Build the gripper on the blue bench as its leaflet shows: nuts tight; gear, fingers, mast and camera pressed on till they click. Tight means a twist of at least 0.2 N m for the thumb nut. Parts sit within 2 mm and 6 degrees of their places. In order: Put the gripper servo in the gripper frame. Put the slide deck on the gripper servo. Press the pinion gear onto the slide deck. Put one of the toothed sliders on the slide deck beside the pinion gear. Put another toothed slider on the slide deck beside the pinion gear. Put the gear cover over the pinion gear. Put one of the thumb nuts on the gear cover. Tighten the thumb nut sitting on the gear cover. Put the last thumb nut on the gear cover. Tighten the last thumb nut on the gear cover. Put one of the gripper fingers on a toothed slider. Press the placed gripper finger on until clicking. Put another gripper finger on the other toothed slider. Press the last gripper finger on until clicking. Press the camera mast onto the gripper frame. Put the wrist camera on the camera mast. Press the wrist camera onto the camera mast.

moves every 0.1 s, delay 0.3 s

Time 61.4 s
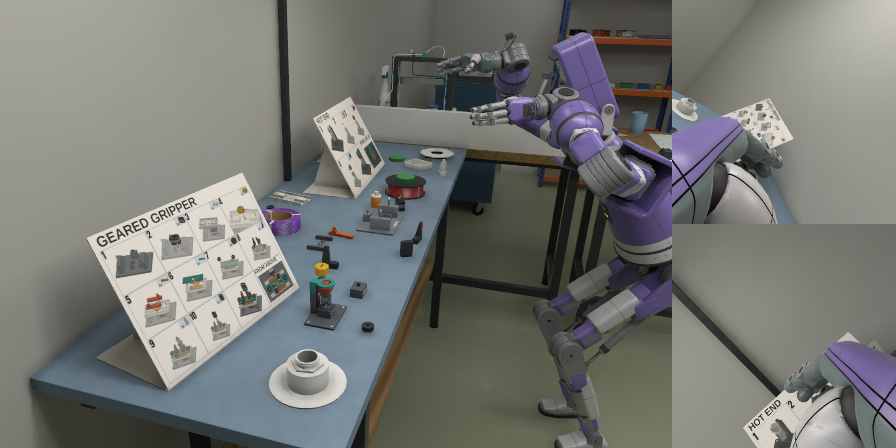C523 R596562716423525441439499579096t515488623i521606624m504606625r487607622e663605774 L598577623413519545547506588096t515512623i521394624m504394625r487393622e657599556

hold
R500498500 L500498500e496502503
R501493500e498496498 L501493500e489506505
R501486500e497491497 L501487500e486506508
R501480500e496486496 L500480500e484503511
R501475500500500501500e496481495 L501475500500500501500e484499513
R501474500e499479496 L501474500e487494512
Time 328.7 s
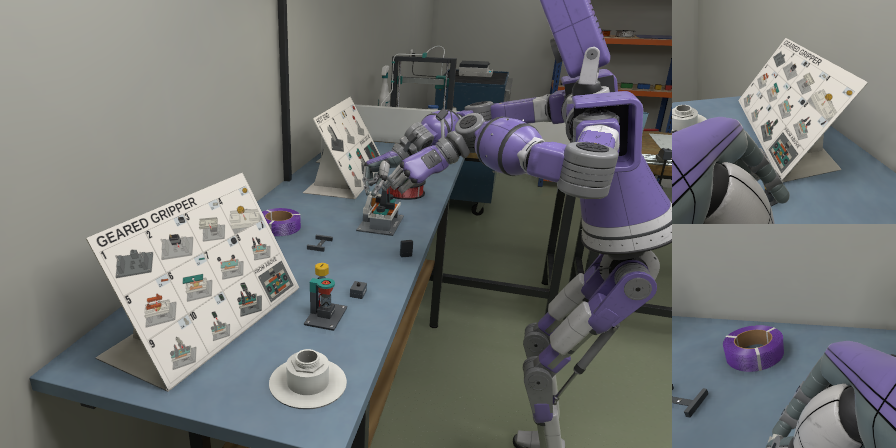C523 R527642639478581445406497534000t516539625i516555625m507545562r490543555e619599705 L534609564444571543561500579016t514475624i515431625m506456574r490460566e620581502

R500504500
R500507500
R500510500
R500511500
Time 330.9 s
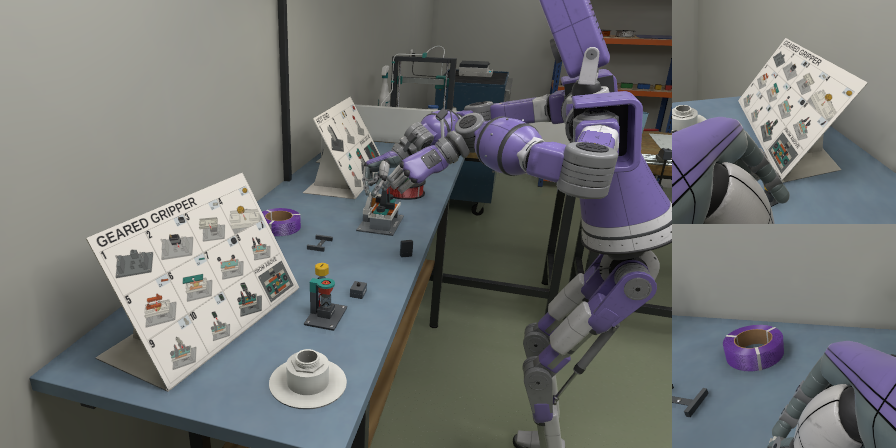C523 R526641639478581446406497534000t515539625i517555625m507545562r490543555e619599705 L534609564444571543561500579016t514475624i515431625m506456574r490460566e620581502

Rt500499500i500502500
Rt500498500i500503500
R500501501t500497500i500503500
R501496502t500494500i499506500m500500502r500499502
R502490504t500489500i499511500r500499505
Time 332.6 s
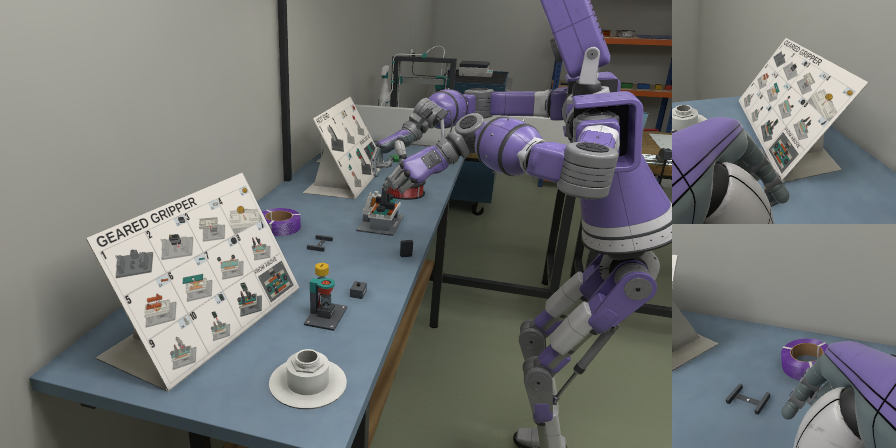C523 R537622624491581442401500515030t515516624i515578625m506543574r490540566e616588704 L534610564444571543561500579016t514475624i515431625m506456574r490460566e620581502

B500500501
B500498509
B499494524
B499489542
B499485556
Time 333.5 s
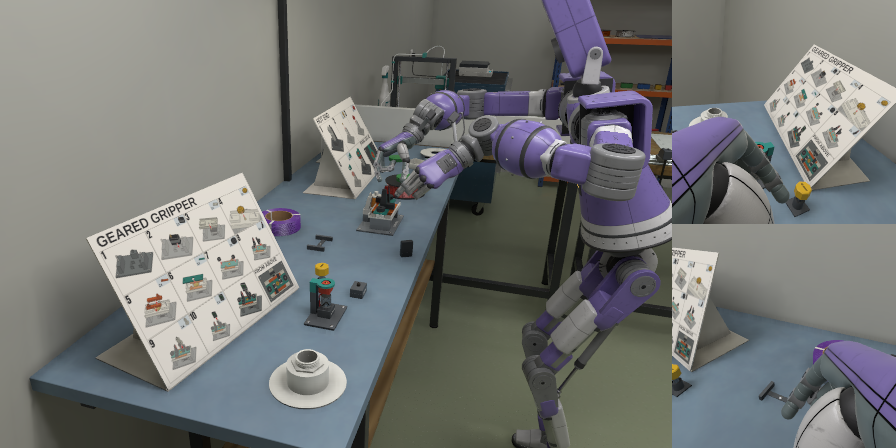C523 R539621610498581441400500503030t515516624i515578625m506543574r490540566e608588700 L542609551440571537552500585016t514475624i515431625m506456574r490460566e634581500

B499489545
B499493529
B499497511
hold
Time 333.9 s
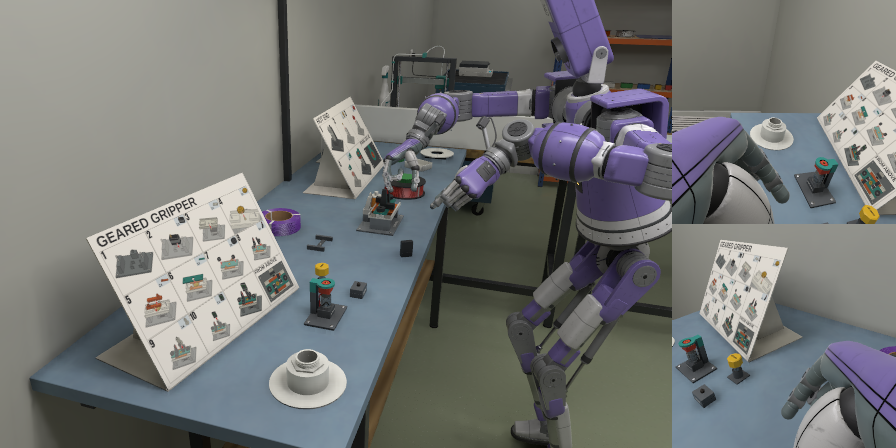C523 R544621591509581442401500485030t515516624i515578625m506543574r490540566e596588691 L559609533434571525535500594016t514475624i515431625m506456574r490460566e659581500

hold
hold
hold
R500502500
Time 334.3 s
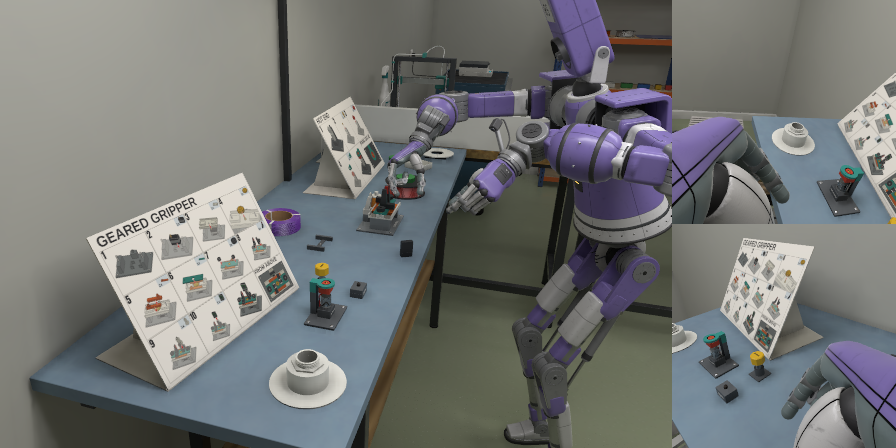C523 R546621586512581442402500480030t515516624i515578625m506543574r490540566e593588689 L564609529433571521530500595016t514475624i515431625m506456574r490460566e666581501

R500511500
R500524500
R500541501
R499549501
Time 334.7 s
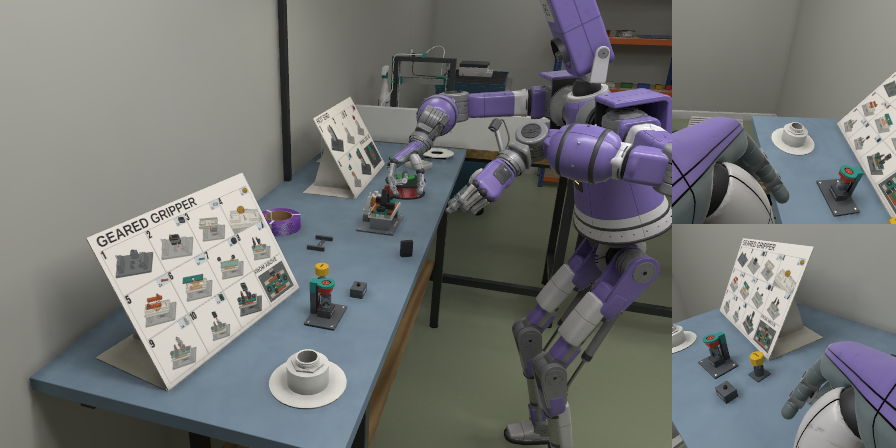C523 R546622586512581442402500480030t515516624i515578625m506543574r490540566e593588689 L564609529433571521531500595016t514475624i515431625m506456574r490460566e666581501

R500547501
R500534501
R500519501
hold
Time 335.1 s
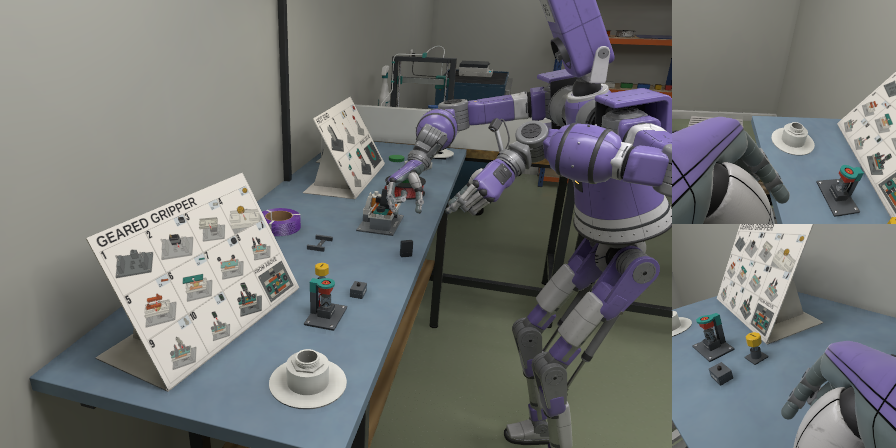C523 R546637586512581443402500479030t515516624i515578625m506543574r490540566e594596688 L564610529433571521530500595016t514475624i515431625m506456574r490460566e666581501

R500500500
hold
R500501499
R500506498
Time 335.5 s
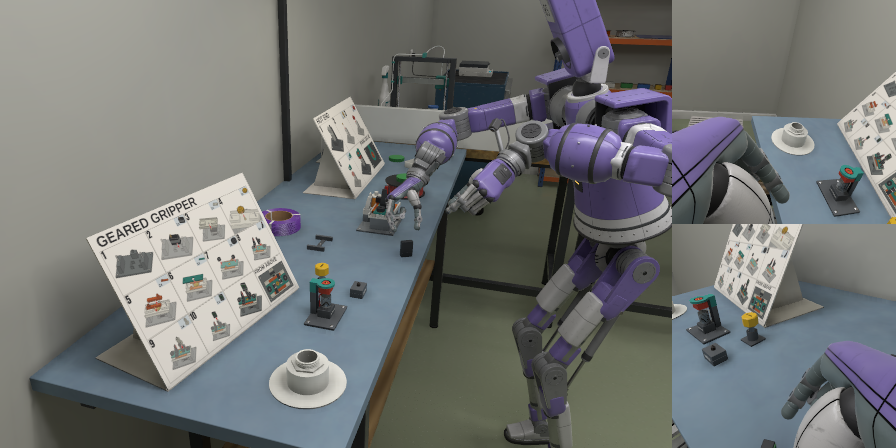C523 R546646586512581442402500480030t515516624i515578625m506543574r490540566e595602688 L564609529433571521531500595016t514475624i515431625m506456574r490460566e666581501

R501512495
R502518493
R502521491
R501516493
R501510496
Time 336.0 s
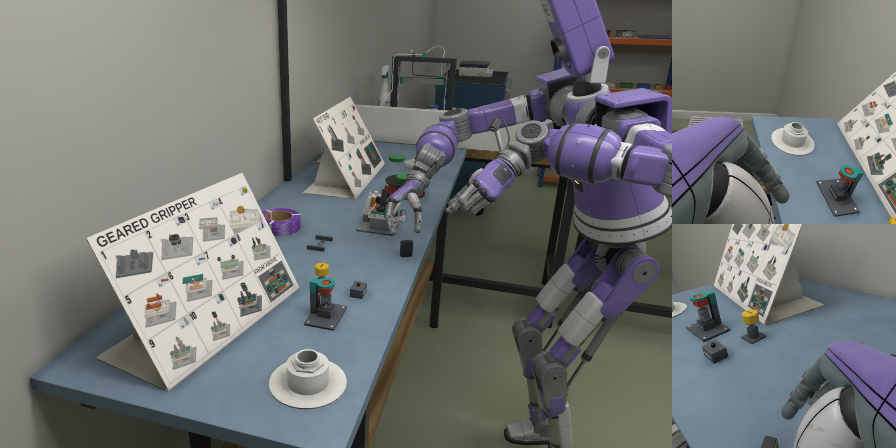C523 R546649585512581442402500480030t515516624i515578625m506543574r490540566e596603687 L564609529433571521530500595016t514475624i515431625m506456574r490460566e666581501

hold
R500502500
hold
hold
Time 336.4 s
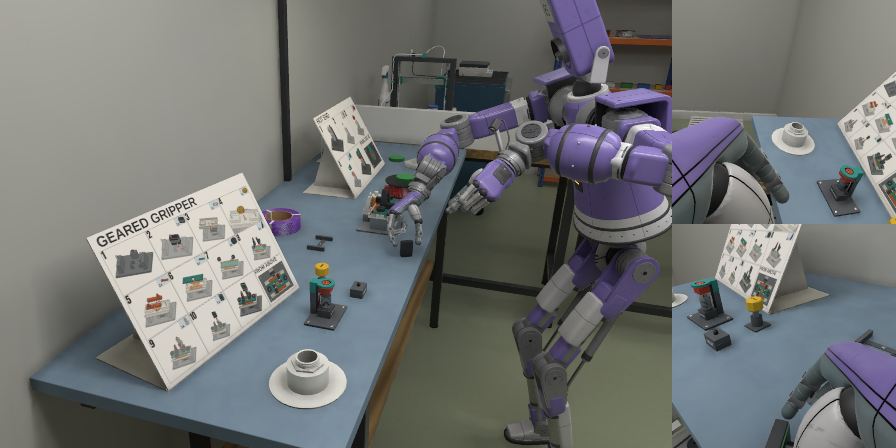C523 R547656582512581442402500479030t515516624i515578625m506543574r490540566e596607683 L564609529433571521530500595016t514475624i515431625m506456574r490460566e666581501

Rt500504500i500498500
Rt500506500i500495500
hold
Rt500505500i500496500
Rt500504500i500496500
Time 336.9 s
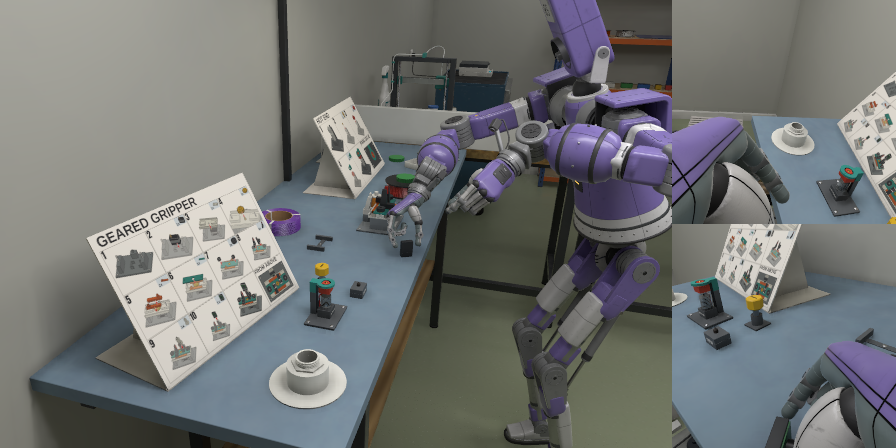C523 R547656582512581442402500480029t515517625i515577625m506543574r490540566e597607683 L564609529433571521531500595016t514475624i515431625m506456574r490460566e666581501

Rt500504500i500496500
Rt500505500i500496500
Rt500505500i500496500
Rt500501500i500499500
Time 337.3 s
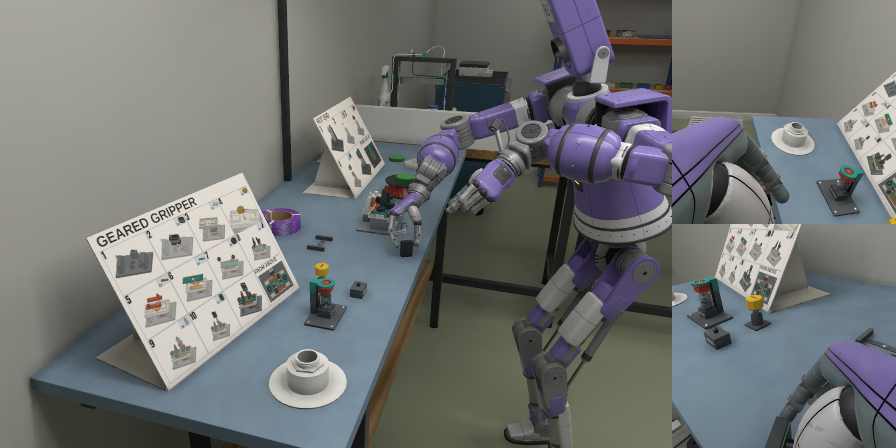C523 R547656582512581442402500480020t515523625i515572625m506543574r490540566e597607683 L564609529433571521530500595016t514475624i515431625m506456574r490460566e666581501

Rt501505499i501494499m500500499
Rt501509498i501490498m500500497r500500497
Rt501511497i501488497m500500497
Ri501489497m500500497r500500497
Rt501512497i502488497m500500497r500500497
Rt501513497m500500497
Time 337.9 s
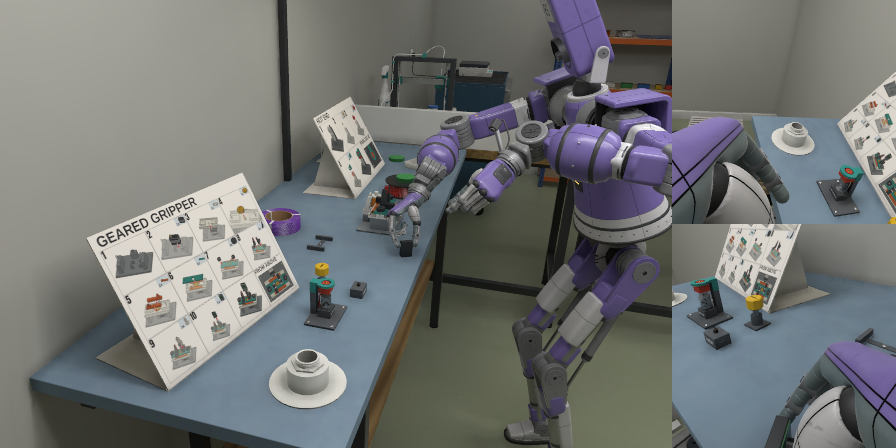C523 R547656582512581442402500480015t515526625i515569625m506543572r490540564e597607683 L564609529433571521530500595016t514475624i515431625m506456574r490460566e666581501

Rm500500497r500500497
hold
R500499500m500500497r500501497
R500497500
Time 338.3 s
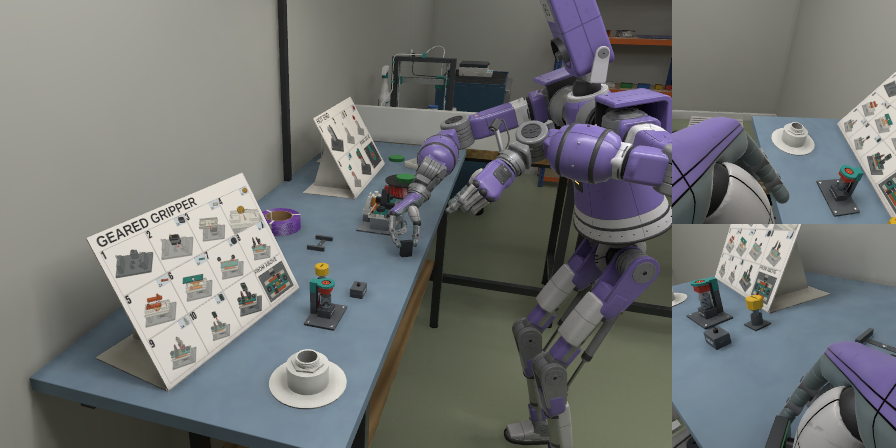C523 R547656582512581442402500480014t515526624i516568625m506543568r490540560e597607683 L564609529433571521530500595016t514475624i515431625m506456574r490460566e666581501

R500494500m500500497
R500487500m500501498r500501499
R499478501500501500500
R498469506500503500500
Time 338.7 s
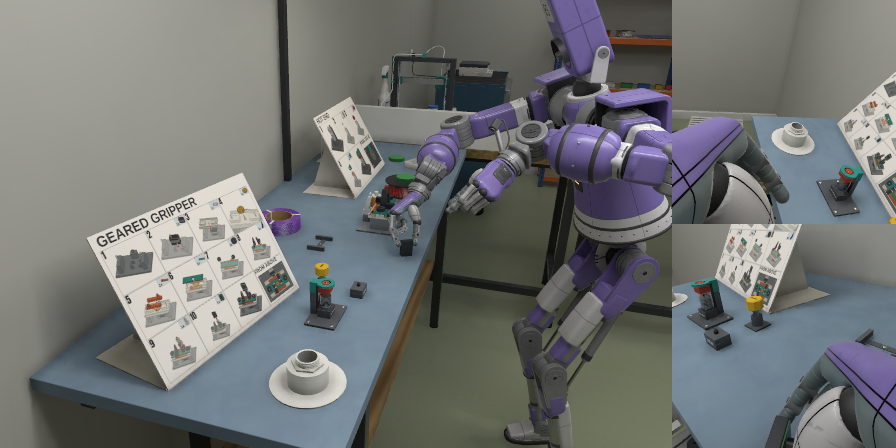C523 R547655582512581442402500480014t515527624i516568625m506543565r490541557e596607683 L564609529433571521530500595016t514475624i515431625m506456574r490460566e666581501

R497464512500506500500m500501499r500502499
R494460520500509500500
R491456527500513500500
R491457530500515499500
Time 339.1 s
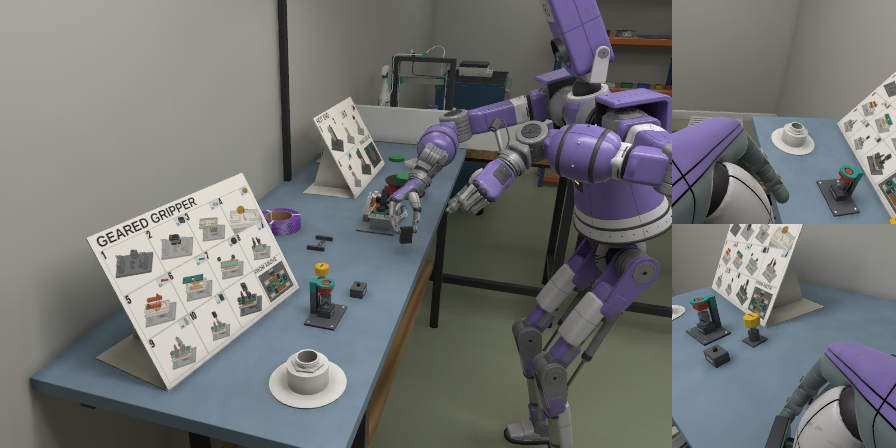C523 R546645584510581442401500483015t515527624i516568625m506544563r490542556e595603685 L564609529433571521531500595016t514475624i515431625m506456574r490460566e666581501

R490457531500515500500
R490457532501516500500e501474517
R490461532501516500500
R489469533500516500500
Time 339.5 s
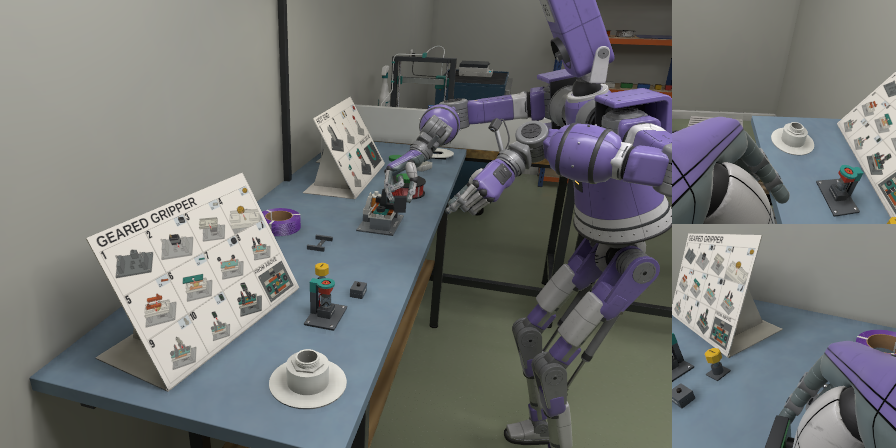C523 R542627595498581441400500503015t515527624i516568625m506545562r490544556e595595693 L564609529433571521531500595016t514475624i515431625m506456574r490460566e666581501

R489481535500517499500
R488490537500518499500
R488497537501519500500
R487500539501520500500
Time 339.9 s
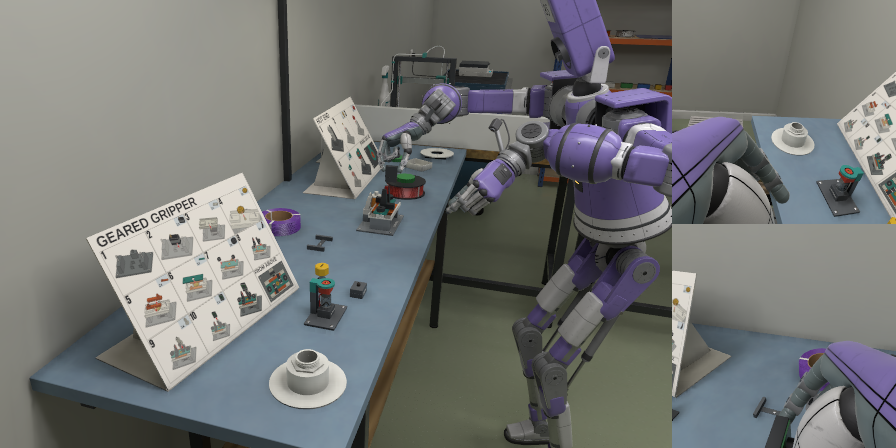C523 R538613608486581443403500523015t515527624i516568625m506545562r490544556e596586700 L564609529433571521531500595016t514475624i515431625m506456574r490460566e666581501

R488500538500520500500
R487500538500520500500
R487501538501519500500
R487501538501519500500
